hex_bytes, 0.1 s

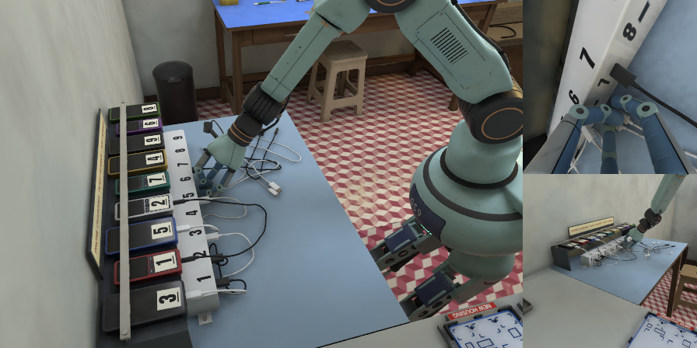R -145 652 692, -59 77 -25, 76 63 13, 9, tips 0 12 124, 9 5 147, -13 6 146. Base. Camera 672, 0 66 75, 100 0 0

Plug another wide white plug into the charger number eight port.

80C8297E3800800800EE98008008008008008007FE81D7FD800800800
